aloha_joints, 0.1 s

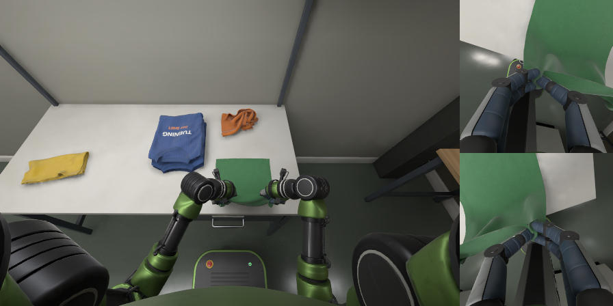R joints 3 -21 136 39 -96 110, 353 -168 979, 12 -1 -99, -25 -97 -2, 0, tips 0 -12 145, 12 1 146, -12 3 145. L joints -29 -15 131 25 -82 134, 352 25 978, 12 0 -99, 23 -97 2, 0, tips 0 9 144, 12 -3 146, -12 -6 145. Torso joints 713. Base. Head 0 57. Camera 101 0 1705, 54 0 -84, 0 -100 0
[-0.513, -0.270, 2.290, 0.442, -1.428, 2.345, 0.00, 0.000, 0.009, 0.144, 0.012, -0.003, 0.146, -0.012, -0.006, 0.145, 0.061, -0.368, 2.366, 0.689, -1.683, 1.913, 0.00, 0.000, -0.012, 0.145, 0.012, 0.001, 0.146, -0.012, 0.003, 0.145, 0.713, 0.000, 0.000, 0.000, 0.001, 1.000]

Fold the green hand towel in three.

[-0.519, -0.311, 2.248, 0.468, -1.380, 2.307, 0.00, 0.000, -0.016, 0.128, 0.012, 0.017, 0.134, -0.012, 0.014, 0.134, 0.064, -0.410, 2.322, 0.689, -1.661, 1.847, 0.00, 0.000, 0.016, 0.129, 0.012, -0.020, 0.134, -0.012, -0.017, 0.134, 0.713, 0.000, 0.000, 0.000, 0.000, 1.000]
